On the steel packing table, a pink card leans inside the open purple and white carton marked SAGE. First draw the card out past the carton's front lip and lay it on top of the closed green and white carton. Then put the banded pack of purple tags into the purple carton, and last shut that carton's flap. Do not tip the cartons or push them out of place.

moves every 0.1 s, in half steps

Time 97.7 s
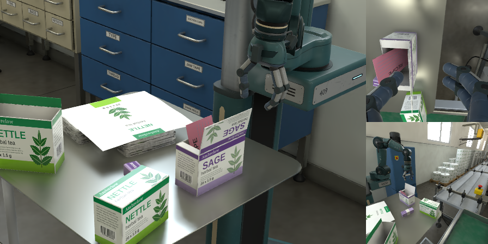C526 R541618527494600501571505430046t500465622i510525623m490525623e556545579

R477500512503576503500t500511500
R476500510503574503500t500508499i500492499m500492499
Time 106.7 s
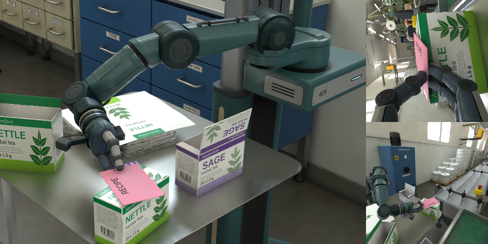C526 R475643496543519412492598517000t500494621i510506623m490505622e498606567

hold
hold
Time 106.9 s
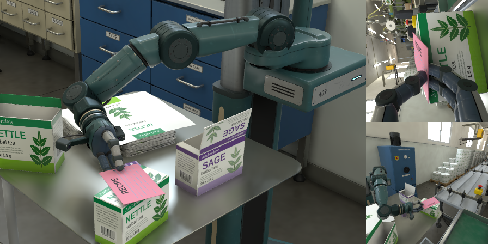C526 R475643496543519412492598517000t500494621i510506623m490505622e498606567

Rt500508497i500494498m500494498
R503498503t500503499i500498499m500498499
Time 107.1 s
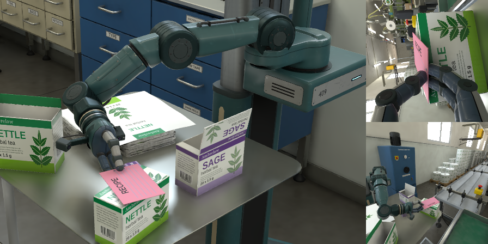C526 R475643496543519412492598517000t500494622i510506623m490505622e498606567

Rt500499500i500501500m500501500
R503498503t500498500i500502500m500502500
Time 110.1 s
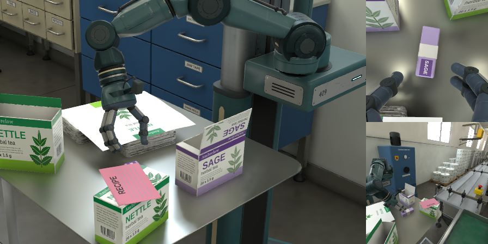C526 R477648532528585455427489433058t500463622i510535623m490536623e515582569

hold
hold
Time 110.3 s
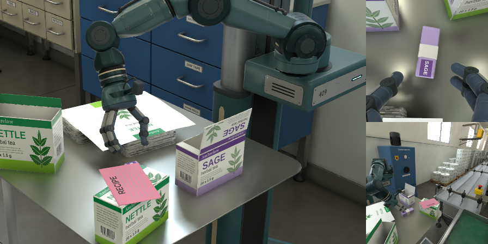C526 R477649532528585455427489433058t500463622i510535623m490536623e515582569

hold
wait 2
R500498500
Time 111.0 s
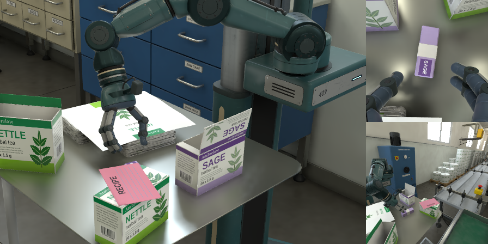C526 R477648532528585455427489433058t500463622i510535623m490536623e514582569

R507516497t500501500i500499500m500499500
R510536493t500505500i500496500m500496500
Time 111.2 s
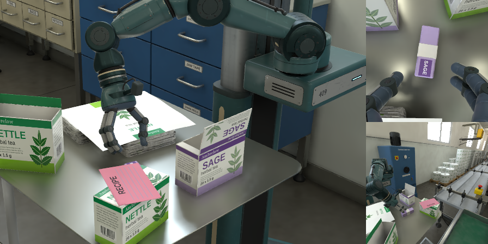C526 R477650532528585455427489433058t500463622i510535623m490536623e514582569

R509546492t500504500i500497500m500497500
R509546490
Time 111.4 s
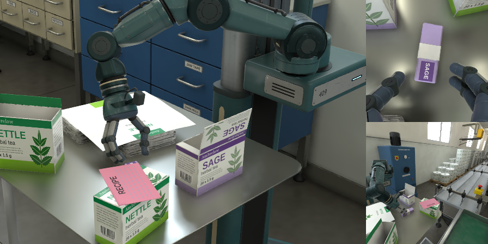C526 R478655531529585455427489433052t500466622i510533623m490533623e514585568

R509540492t500506500i500495500m500495500
R507528495t500502500i500499500m500499500
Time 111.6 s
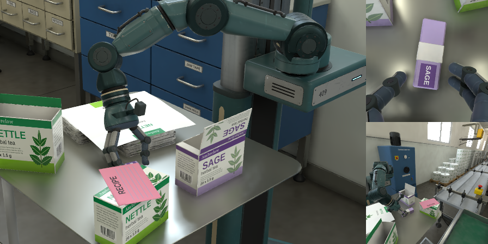C526 R479660530529585455427489433050t500468622i510532623m490532623e513587567

R503514497t500505500i500496500m500496500
R504504498t500498500i500501500m500499500
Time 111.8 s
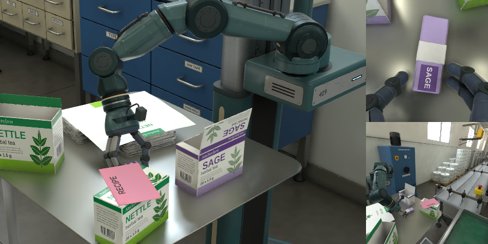C526 R479662529529585455427489433046t500470622i510531623m490531623e513588567

Rt500498500m500500499
Ri500501500m500501500
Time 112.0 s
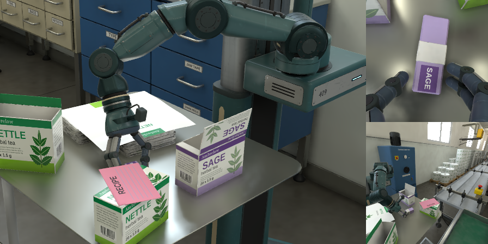C526 R479662529528585455427489433046t500469622i510531623m490530623e513588567

Rt500506500i500503500m500495500
Rt500503502m500497501
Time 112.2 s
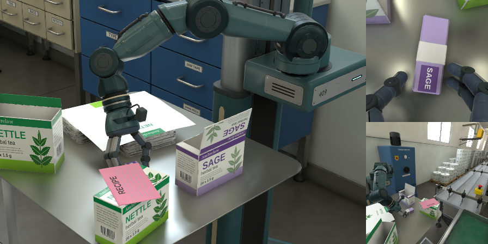C526 R479662529528585455427489433047t500469622i510531623m490530623e513588567

Rt500503502m500497501
Rt500503502m500497501
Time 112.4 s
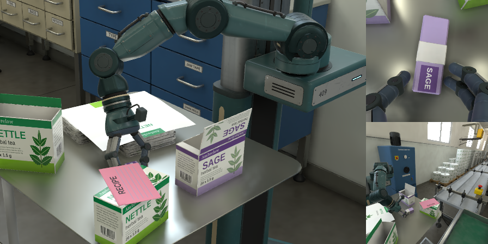C526 R479662529528585455427489433044t500472623i510533623m490527624e513588567

Rt500505501m500497501
Rt500506500m500497501
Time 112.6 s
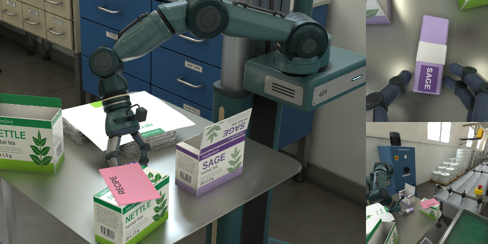C526 R479662529528585455427489433041t500474624i510533623m490526624e513588567

Rt500507500m500497501
Rt500507499m500497501
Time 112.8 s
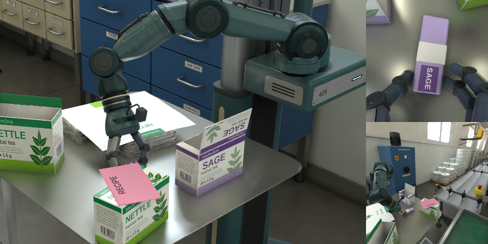C526 R479662529528585455427489433037t500478624i510533623m490524625e513588567

Rt500507499m500496500
Rt500507499m500496500
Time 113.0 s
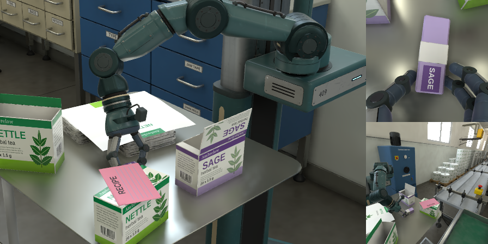C526 R479662529528585455427489433033t500481624i510533623m490524625e513588567

Rt500507499m500495500
Rt500507499
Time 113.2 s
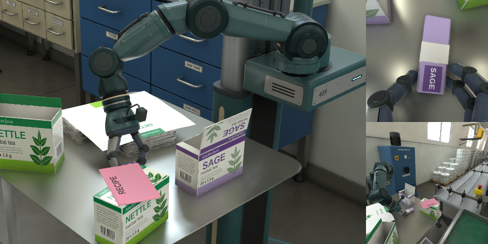C526 R479662529528585455427489433032t500483624i510533623m490525626e513588567

Rt500508498
R502498499t500503499
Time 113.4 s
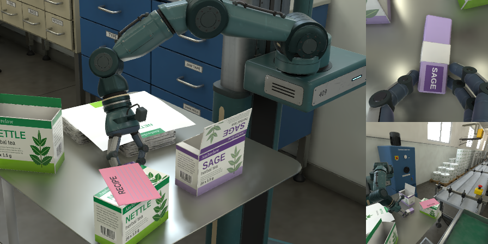C526 R479662529528585455427489433031t500484624i510533623m490526626e513588567

R505486496t500501499m500496499
R508474492
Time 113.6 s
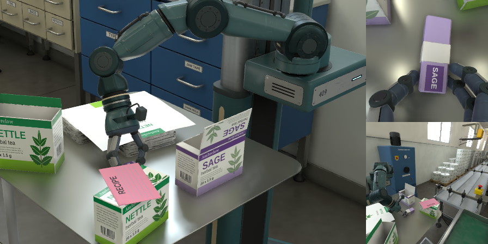C526 R479661529528585455427489433031t500484624i510533623m490526626e514587567

R511462489t500501500
R513452484t500502500
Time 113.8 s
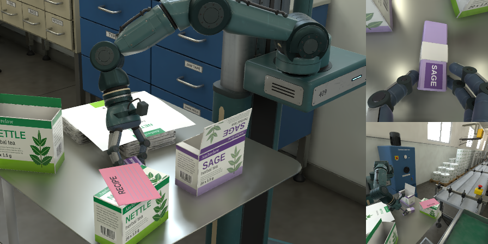C526 R480657528528585455427489433032t500483624i510533623m490525626e515585566

R519444477
R522438471
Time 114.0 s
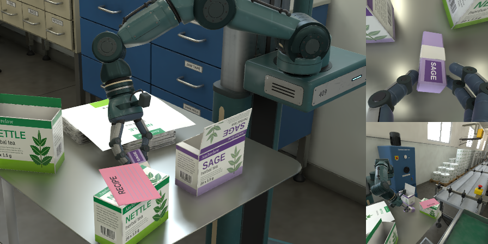C526 R481651525528585455427489433032t500483624i510533623m490525626e517582565

R525428466
R526420469
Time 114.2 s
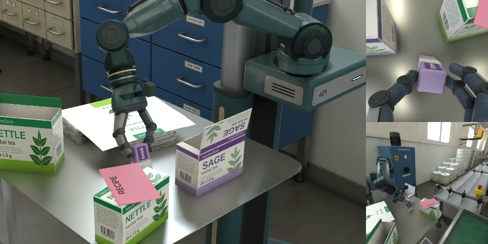C526 R484643522528585455427489433032t500483624i510533623m490525626e521578564

R533412490500498500500
R541410511502494499500
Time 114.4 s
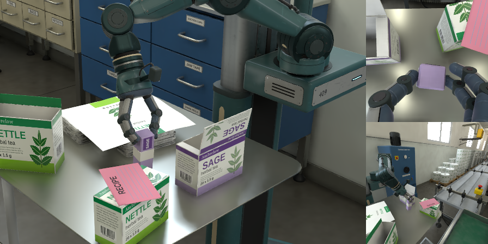C526 R487633520528585456427489432032t500483624i510533623m490525626e525572564

R555418527504492500500
R564432534506492500500
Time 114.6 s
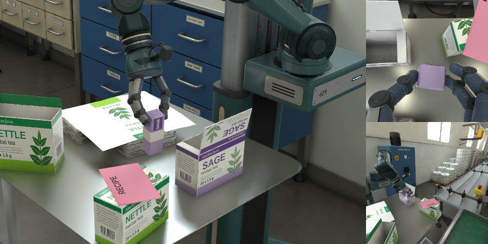C526 R493624523529586458429490430032t500483624i510533623m490525626e530566565

R568454537506490500500
R565472536506490500500
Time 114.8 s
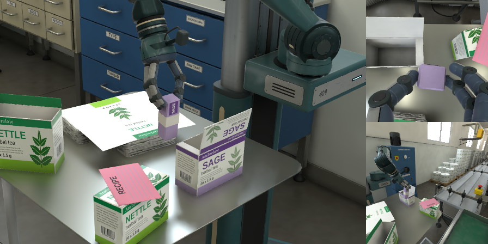C526 R500619527530587461431491428032t500483624i510533623m490525626e537561567

R562484533506492498500
R554492529504492498500
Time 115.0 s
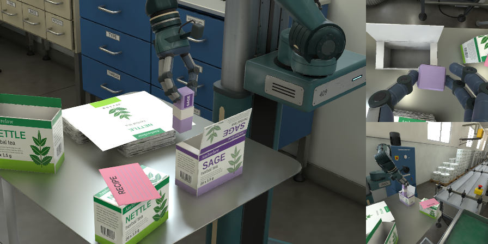C526 R507617530532587463434493426032t500483624i510533623m490525626e543558568

R543498525504492500500
R535500520
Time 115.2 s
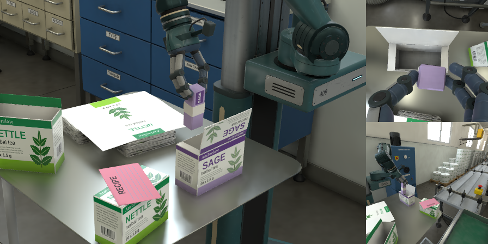C526 R511617533532588465436493424032t500483624i510533623m490525626e547556569

R520500511502498499500
R508498503
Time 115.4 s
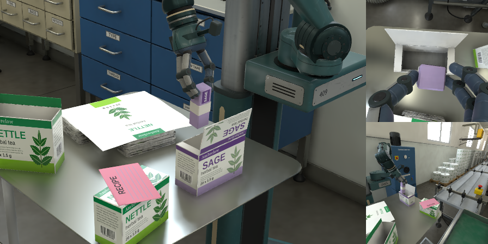C526 R514617534533588466436494423032t500483624i510533623m490525626e549555570

R503498501502498499500
hold
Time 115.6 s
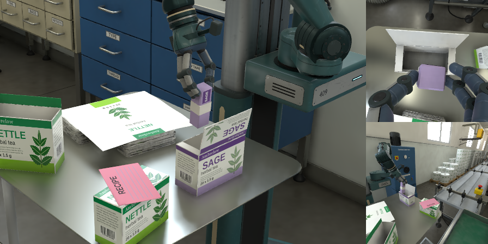C526 R514616534533588467437494423032t500483624i510533623m490525626e549555570

hold
hold
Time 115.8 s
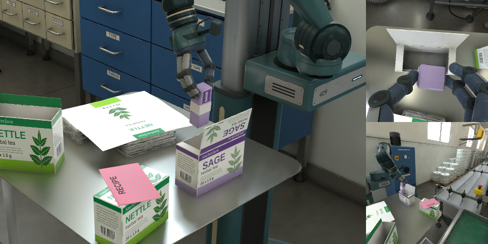C526 R514616534533588467437495423032t500483624i510533623m490525626e549555570

hold
R501500502
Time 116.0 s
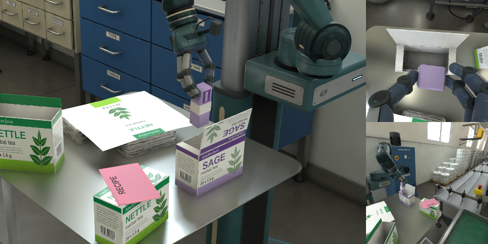C526 R514616534533588467437495423032t500483624i510533623m490525626e549555570

hold
hold
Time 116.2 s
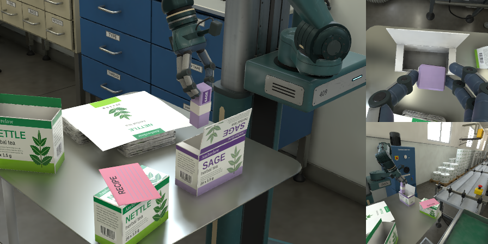C526 R514617534533588467437495423032t500483624i510533623m490525626e549555570

hold
R511502495496498491500
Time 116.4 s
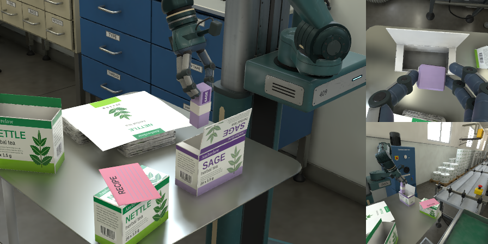C526 R514617534533588467437495423032t500483624i510533623m490525626e549555570

R521506489490496482500
R527516486489496479500
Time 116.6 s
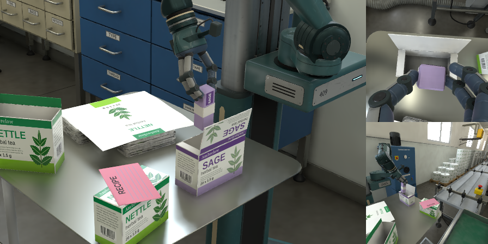C526 R516617533540585465438496422032t500483624i510533623m490525626e547556569

R527530486491496478500
R518552490494496485500
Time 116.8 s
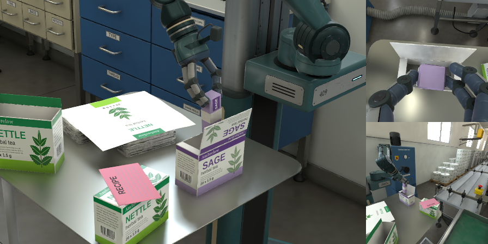C526 R519621531547580462439499421032t500483624i510533623m490525626e545558569

R507570497
R503572501
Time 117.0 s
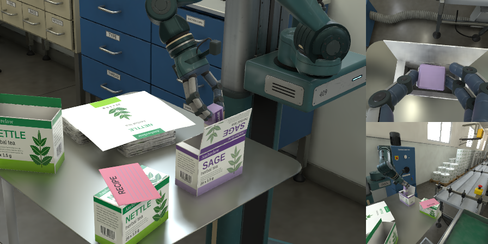C526 R520628531550578462439500420032t500483624i510533623m490525626e542561568

R502564504
R501554502
